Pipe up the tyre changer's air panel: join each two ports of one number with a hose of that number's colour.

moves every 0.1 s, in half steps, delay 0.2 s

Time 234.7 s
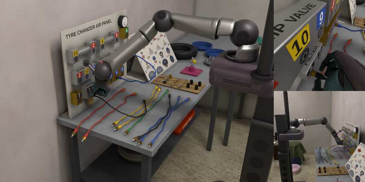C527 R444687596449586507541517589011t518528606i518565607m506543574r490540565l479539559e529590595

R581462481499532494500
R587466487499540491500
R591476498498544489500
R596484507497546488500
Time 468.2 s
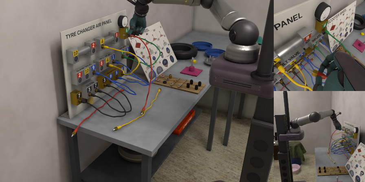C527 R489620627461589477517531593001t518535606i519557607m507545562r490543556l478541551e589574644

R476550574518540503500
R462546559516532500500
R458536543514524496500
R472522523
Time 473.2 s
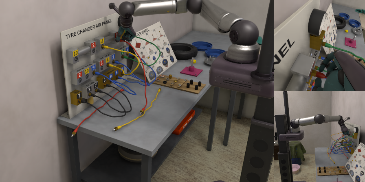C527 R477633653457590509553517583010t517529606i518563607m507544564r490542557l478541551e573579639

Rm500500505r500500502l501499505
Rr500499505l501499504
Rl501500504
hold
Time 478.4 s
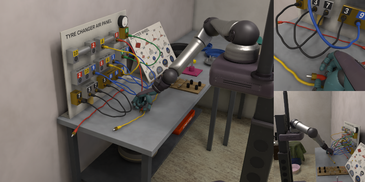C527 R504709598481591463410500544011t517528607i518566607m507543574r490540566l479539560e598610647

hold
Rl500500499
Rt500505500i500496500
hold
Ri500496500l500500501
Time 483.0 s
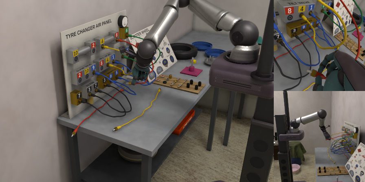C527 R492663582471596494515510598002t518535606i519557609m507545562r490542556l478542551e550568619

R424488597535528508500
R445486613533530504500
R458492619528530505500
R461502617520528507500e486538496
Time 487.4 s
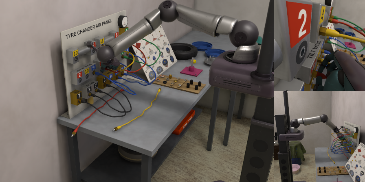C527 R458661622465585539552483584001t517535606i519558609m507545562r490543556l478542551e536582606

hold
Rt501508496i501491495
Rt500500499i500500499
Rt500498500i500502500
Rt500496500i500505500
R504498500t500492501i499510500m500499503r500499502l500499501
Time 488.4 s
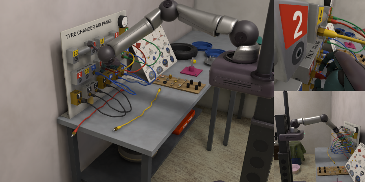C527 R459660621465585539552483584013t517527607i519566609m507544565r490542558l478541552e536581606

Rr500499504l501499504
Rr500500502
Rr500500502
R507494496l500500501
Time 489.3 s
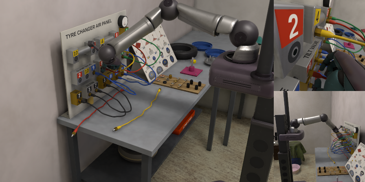C527 R460659619466586538551482584012t517528606i517566608m507544574r490540566l479539560e537579606

R480492394497458488500e485492470
R469500395497456488500
R465506400498456489500
R464510403498456489500
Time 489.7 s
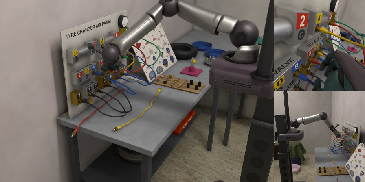C527 R460656602466589531532480593012t517528606i517566608m507544574r490540566l479539560e535575602

R464514403498454489500
R465518404498454489500
R466524406498454489500
R466530406500454488500
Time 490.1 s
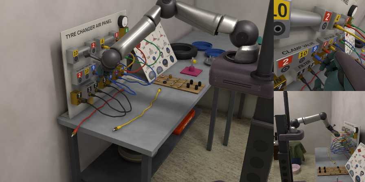C527 R453658584466592521505480598012t517528606i517566608m507544574r490540566l479539560e532575596

R470536409500456488500
R472540412502456487500
R475546420502456487500e484536468
R475550429502456487500
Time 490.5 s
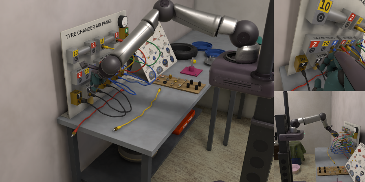C527 R447663567468594512477480595012t517528606i517566608m507544574r490540566l479539560e529578588

R478554441505456488500
R483556454505456488500
R485560467505454488500
R485562478502456487500
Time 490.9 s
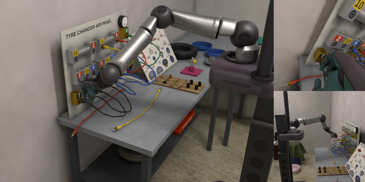C527 R443671555473596506455482587012t517528606i517566608m507544574r490540566l479539560e526584583

R485564490502456487500
R485564497501456486500
R484564505500456484500
R483562510498458480500
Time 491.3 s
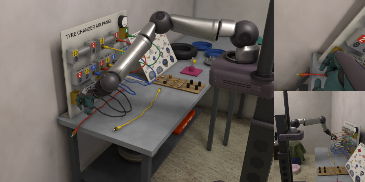C527 R439683549481598502429485569012t517528606i517566608m507544574r490540566l479539560e525589582

R477564516500460479500
R467566523501462481500
R459560529504468484500
R454550529506476490500
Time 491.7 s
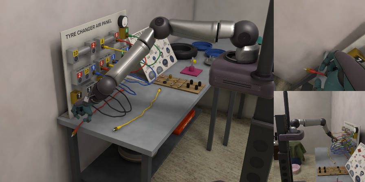C527 R436695550493600498413494548012t517528606i517566608m507544574r490540566l479539560e525596584

R463532524506486494500
hold
R495502507503498501500
hold
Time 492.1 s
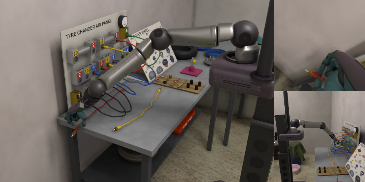C527 R429705555501600501406501534012t517528606i517566608m507544574r490540566l479539560e525608580

hold
hold
hold
hold
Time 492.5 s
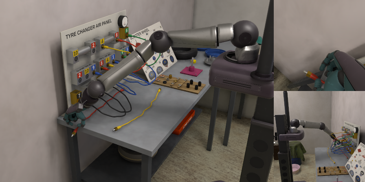C527 R428705556501600502406500533012t517528606i517566608m507544574r490540566l479539560e525609579

hold
R503496501
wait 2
R503504501497504502500
R504512502490508503500
R504526502487512505500
R502536503485514506500
R502540499488512507500
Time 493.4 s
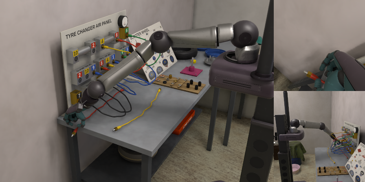C527 R428706556500600501406500534012t517528606i517566608m507544574r490540566l479539560e526610579

R501536497
R500522500497504502500
R501510502
hold
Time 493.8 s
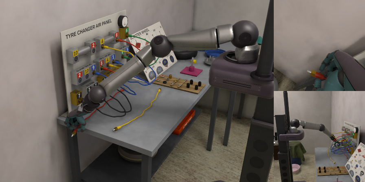C527 R427713555497600493409500541012t517528606i517566608m507544574r490540566l479539560e526615578

hold
hold
Rt500505500i500495500
hold
Ri501494500
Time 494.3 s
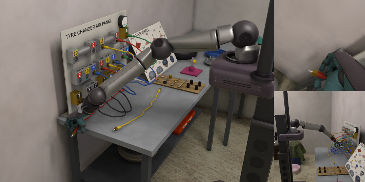C527 R427714555497600492409500542011t517529606i517566608m507544574r490540566l479539560e527617577

Ri501494500
Rt500501500i501494500
Rt500497499i500499499
Rt501504497i501495496m500500499r500500499l500500499
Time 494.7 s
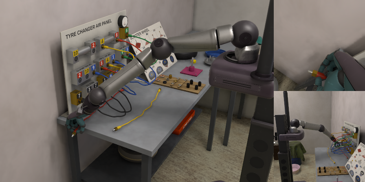C527 R427714555497600492409500542004t517533607i518559609m507544574r490540566l479539560e527617577

Rt502511494i502491493m500500497r500500497l501500497
Rt502515493i503488492
Rt501512494i502488493m500500497r500500497l501501497
Rt501514493i503486493m500500497r500500497l501501497
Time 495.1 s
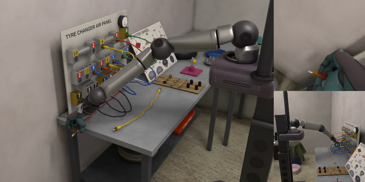C527 R427714555497600492409500542002t518534605i519557607m507544572r490540564l479539558e527617577

Rm500500497
Rm500500497r500500497l500500498
Rm500500497l500500498
Rm500500497r500501497l500500498
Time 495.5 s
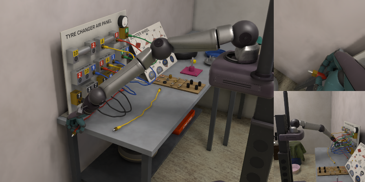C527 R427714555497600492409500542001t518535606i518557608m507544568r490540561l479540554e527617577

hold
Rm500500497r500501498l500501499
hold
R511492496500502500500
R525480490502506499500m500501499r499501499l500501499
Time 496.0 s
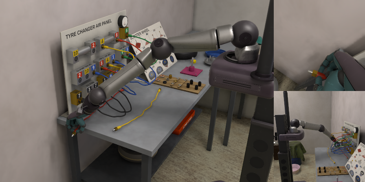C527 R427714555497600492409500542001t518535606i518557608m507544564r490541558l479540552e527617577

R546466483501514497500
R570452473499522498500e496432537
R593446465493530500500
R608446456488534500500
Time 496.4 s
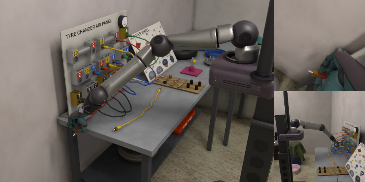C527 R429713554497600493410500544001t518535606i518557608m507545562r490542557l478541551e526612579

R616448453484538500500
R622452450480540502500
R622448455479540503500e512450537
R619440461479540503500e515452538
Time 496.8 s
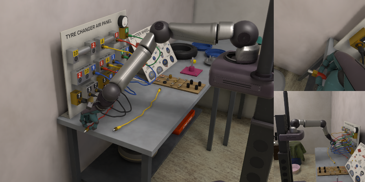C527 R447703547495599488421504561001t518535606i518557608m507545562r490542557l478541551e526599587

R612426474479540503500e519454545
R605414486480542505500e523444544
R597404499480540505500e530440552
R590398508479540503500
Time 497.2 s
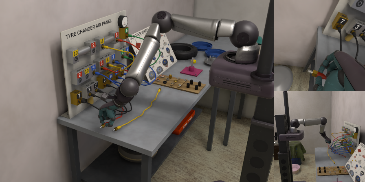C527 R467693539488597477438510577001t518535606i518557608m507545562r490542557l478541551e529590593

R582390517480538502500
R576386523480536502500
R568382530481534504500e556430557
R563382533483534503500e562434559
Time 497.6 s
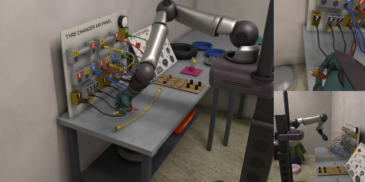C527 R482676540478593470457519588001t518535606i518557608m507545562r490542557l478541551e535579602

R558380536483532503500
R554380538483532503500
R551378540481532504500
R546376540481534504500e587438547
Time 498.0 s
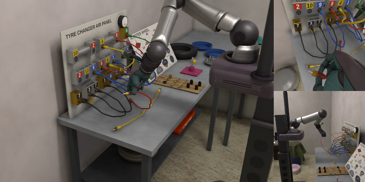C527 R493656545470589466475528593001t518535606i518557608m507545562r490542557l478541551e545566612

R542374540481536504500e588448544
R535374540481538504500
R528374540481538504500
R516374539480540505500
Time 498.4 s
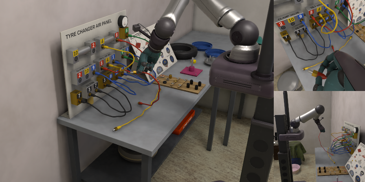C527 R500635552460584464493537593001t518535606i518557608m507545562r490542557l478541551e560555621

R499380538479540503500
R480388533478542501500e537482508
R458400527478542499500
R438410520480542498500
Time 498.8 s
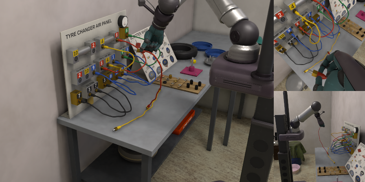C527 R503616558450579465511546588001t518535606i518557608m507545562r490542557l478541551e574547625

R419436508489540493500
R402474487500534484500
R399518489511524480500
R406554513522514478500
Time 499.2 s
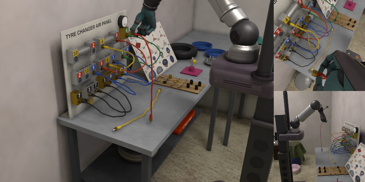C527 R493597563442576470535557574001t517535606i518557608m507545562r490542557l478541551e572545622

R426572552525506483500
R446576582526500489500e457540490
R459574600526496497500
R467572607525492499500
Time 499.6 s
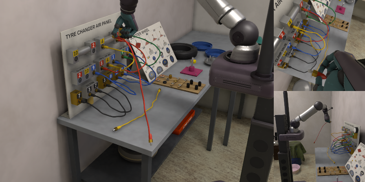C527 R477602564449584482550546574001t518535606i518557608m507545562r490542557l478541551e555547610

R466568610523492500500
R465568608523492500500
R459568605521494500500
R452568597520498498500
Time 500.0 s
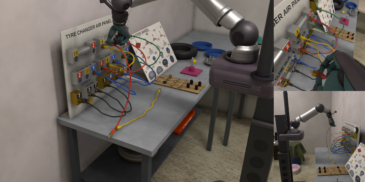C527 R469617584452588495548531582001t518535606i518557608m507545562r490542557l478541551e553553612

R449560580516500495500
R450550557511504496500
R461532532507504496500
R478516515
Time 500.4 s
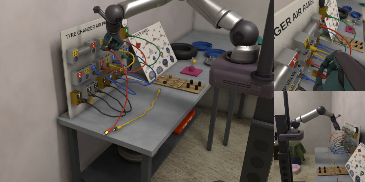C527 R460629601454589504547520586001t518535606i518557608m507545562r490542557l478541551e549560613

R494504506
hold
hold
hold
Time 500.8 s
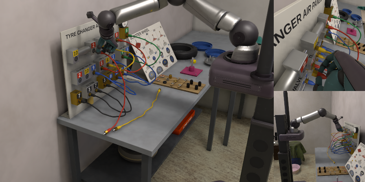C527 R455634605456589508549517586001t518535606i518557608m507545562r490542557l478541551e545564611

hold
R501500502497504499500
R499502505497506499500
R497502506497506499500
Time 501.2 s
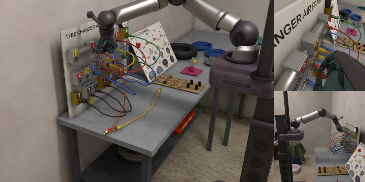C527 R455634605455589508549517586001t518535606i518557608m507545562r490542557l478541551e545564611

R494502506
R494498506500502500500
R494498506
R496496505
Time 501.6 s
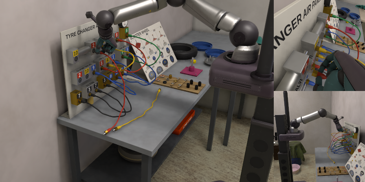C527 R454634606456590508552518584001t518535606i518557608m507545562r490542557l478541551e544565610

R496496505
R496494505
R492492507
R489494509
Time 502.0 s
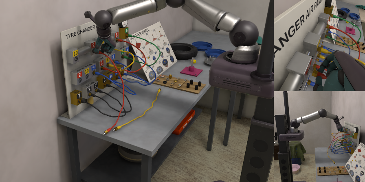C527 R452634607456590508552517584001t517535606i518557608m507545562r490542557l478541551e543566609

R484494512
R480494514
R478494515
R475494517
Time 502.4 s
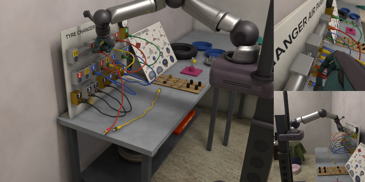C527 R451634608457590508552517584001t517535606i518557608m507545562r490542557l478541551e542566608

R474494515
R477494513
R479496512
R487496510
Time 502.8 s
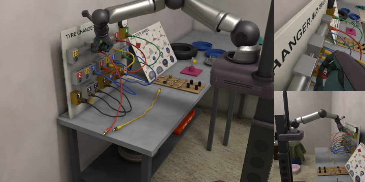C527 R450633608457590508552517583001t516535605i518558608m507545562r490542557l478541551e541568607

R497498506
R505498504
R508498502
R507498500
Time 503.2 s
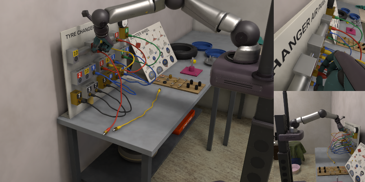C527 R450633608456590509552518583001t517536605i518558608m507545562r490542557l478541551e541567607

R507498500
hold
hold
Rt501510495i502489494r500501499
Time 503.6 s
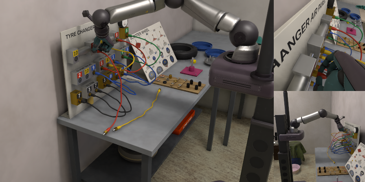C527 R450633608456589509552517584001t517535606i518557608m507545562r490542557l478541551e542566608

Rt500504498i501496498
Rt500499500i500501500r500499500
Rt500497500i500503500r500499500
Rt499495500i499505500
Rt499493501i499508499m500499505r500499504l500499504
Rt500495500m500498507l500499503
